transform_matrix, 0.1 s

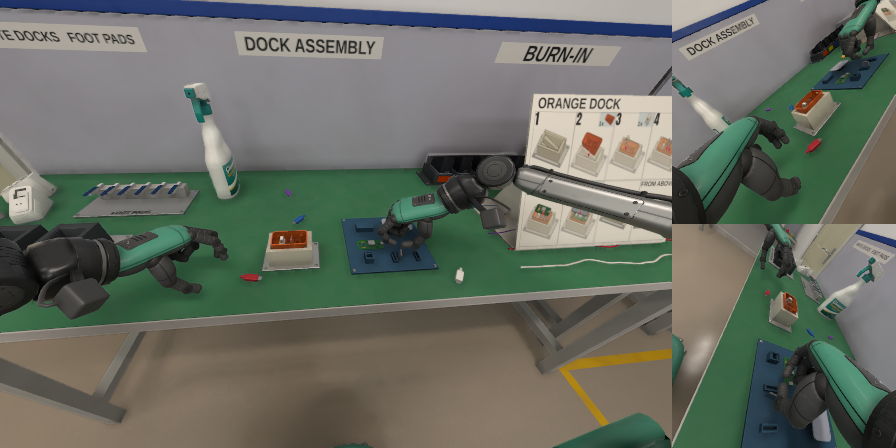R 446 -243 45, 3 8 -100, 45 89 9, 1, tips 18 35 107, 19 59 108, 7 44 74, -10 41 66, -21 39 59. L 450 137 59, 15 -31 -94, -77 56 -31, 52, tips 15 -13 124, 24 -80 125, 6 -81 125, -10 -40 66, -21 -39 59. Base. Head -14 33. Camera 143 -21 393, 74 -20 -64, -23 -97 3
right matrix: -0.890 0.454 0.029 0.446 0.455 0.887 0.083 -0.243 0.012 0.088 -0.996 0.045; gripper: 0.001; thumb: 0.018 0.035 0.107; index: 0.019 0.059 0.108; middle: 0.007 0.044 0.074; ring: -0.010 0.041 0.066; little: -0.021 0.039 0.059
left matrix: -0.618 -0.771 0.153 0.450 -0.771 0.558 -0.306 0.137 0.151 -0.307 -0.940 0.059; gripper: 0.052; thumb: 0.015 -0.013 0.124; index: 0.024 -0.080 0.125; middle: 0.006 -0.081 0.125; ring: -0.010 -0.040 0.066; little: -0.021 -0.039 0.059
base: 0.000 0.000 0.000
head: -0.237 0.569

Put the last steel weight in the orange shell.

right matrix: -0.885 0.464 0.042 0.444 0.466 0.882 0.077 -0.253 -0.002 0.088 -0.996 0.033; thumb: 0.018 0.035 0.106; index: 0.018 0.058 0.108; middle: 0.007 0.043 0.073; little: -0.021 0.039 0.060
left little: -0.021 -0.039 0.060
head: -0.236 0.569
